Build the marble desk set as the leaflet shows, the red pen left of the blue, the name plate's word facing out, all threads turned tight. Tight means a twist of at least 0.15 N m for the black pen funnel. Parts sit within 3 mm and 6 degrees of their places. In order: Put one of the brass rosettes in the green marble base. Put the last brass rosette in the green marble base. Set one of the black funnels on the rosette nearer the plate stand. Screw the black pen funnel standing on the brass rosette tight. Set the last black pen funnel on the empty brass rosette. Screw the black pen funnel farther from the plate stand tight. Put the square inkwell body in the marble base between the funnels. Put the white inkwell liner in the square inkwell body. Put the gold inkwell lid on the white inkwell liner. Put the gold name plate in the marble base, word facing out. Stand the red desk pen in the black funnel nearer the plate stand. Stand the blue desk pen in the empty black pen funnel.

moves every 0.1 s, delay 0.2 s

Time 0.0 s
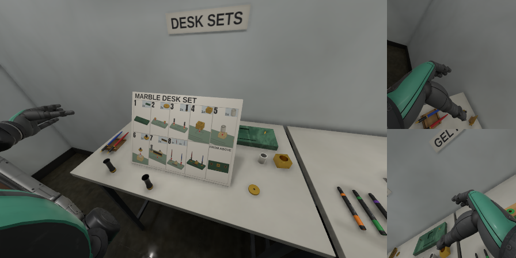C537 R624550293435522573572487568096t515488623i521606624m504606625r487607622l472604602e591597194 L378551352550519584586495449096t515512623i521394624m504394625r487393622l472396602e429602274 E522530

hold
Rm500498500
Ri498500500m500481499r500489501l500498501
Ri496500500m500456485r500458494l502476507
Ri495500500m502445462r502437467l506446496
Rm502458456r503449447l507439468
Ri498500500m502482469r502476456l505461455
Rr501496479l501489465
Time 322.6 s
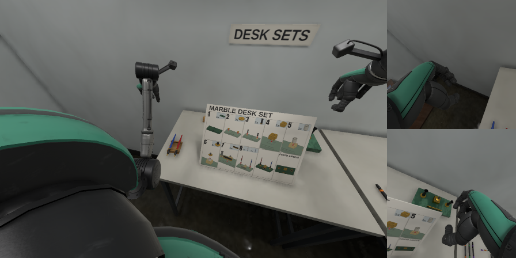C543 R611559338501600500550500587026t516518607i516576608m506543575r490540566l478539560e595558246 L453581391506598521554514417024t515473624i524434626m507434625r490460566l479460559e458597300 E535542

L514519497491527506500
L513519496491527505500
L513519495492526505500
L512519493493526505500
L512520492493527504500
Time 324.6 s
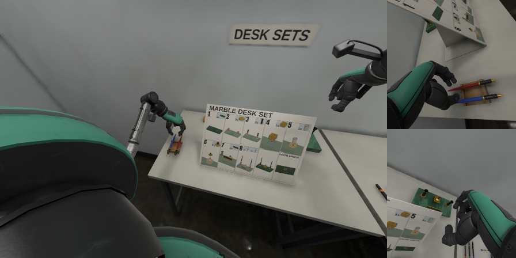C543 R611559338501600500550500587026t516518607i516576608m506543575r490540566l478539560e595558246 L474622370495600500400495495024t515473624i524434626m507434625r490460566l479460559e438598295 E535542

L502508493499512497500e488494503
L501503497500506499500e492496502
L500500499
hold
hold
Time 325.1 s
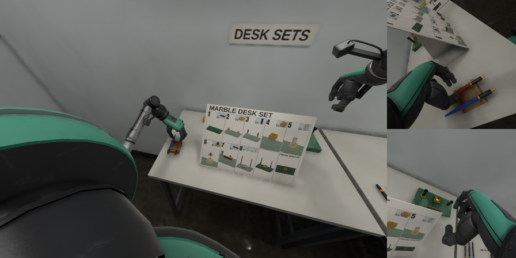C543 R611559338501600500550500587026t516518607i516576608m506543575r490540566l478539560e595558246 L475626366500600500402500521024t515473624i524434626m507434625r490460566l479460559e432595296 E535542

L501507496500499500500
L501515493500498499500
L501518494
L500517498
L500516499
L500514499
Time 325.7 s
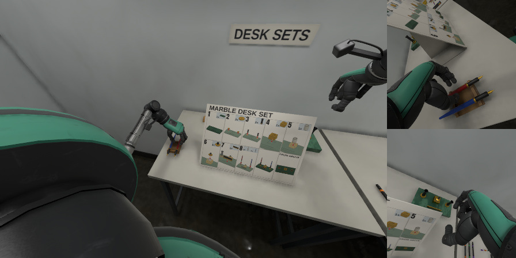C543 R611559338501600500550500587026t516518607i516576608m506543575r490540566l478539560e595558246 L476631364501600500402500519024t515473624i524434626m507434625r490460566l479460559e432597293 E535542

L500508500
L500502500
hold
Lt500498500i500503500m500502500
Lt500496500i500506500m500504500
hold
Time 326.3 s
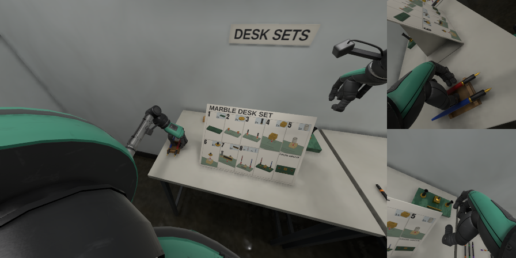C543 R611559338501600500550500587026t516518607i516576608m506543575r490540566l478539560e595558246 L476637364501600500402500519024t515473624i524434626m507434625r490460566l479460559e432597292 E535542

Lt500496500i500506499m500504500
Lt500497500i500506499m500504500
Lt500497500i500505500m500504500
Lt500497500i500504500m500505500
Lt500496500i500499500m500505500
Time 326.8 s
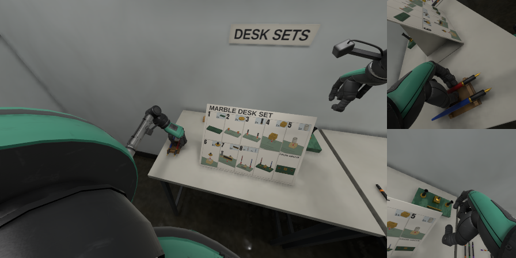C543 R611559338501600500550500587026t516518607i516576608m506543575r490540566l478539560e595558246 L476637364501600500402500519012t515468624i524442625m507440625r490460566l479460559e432597292 E535542

Lt500501500m500505500
Lt500499500i499502500m499500500
Lt500494498i499505499m499502498r500500498l500500499
Lt501491498r500500497l500500497
Lm500503499
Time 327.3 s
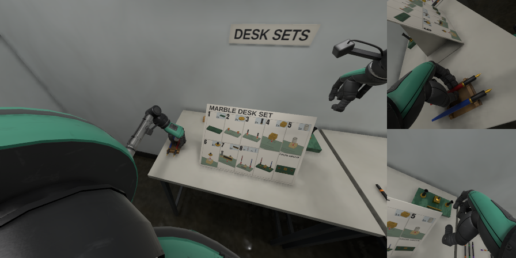C543 R611559338501600500550500587026t516518607i516576608m506543575r490540566l478539560e595558246 L476637364501600500402500519009t515468624i524443625m507444626r490460566l479460559e432597292 E535542

Lm500503499r500500497
Li499504499r500500497l500500498
Ll500500498
Lt500493498r500500497l500499498
L500498500
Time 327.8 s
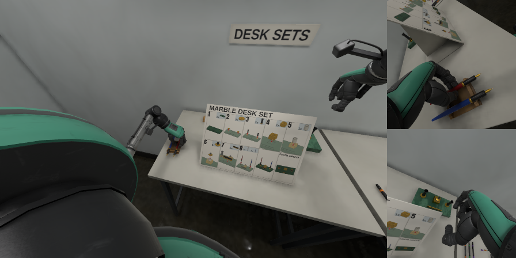C543 R611559338501600500550500587026t516518607i516576608m506543575r490540566l478539560e595558246 L476637364500600500402500519007t515466624i524444625m506444625r490460562l479460556e432597292 E535542

L500488500r500499498l500499498
L500476500
L501468502
L503464505500500499500t501493498r500499499l500500499e495491512
L505457509500500498500e491484519
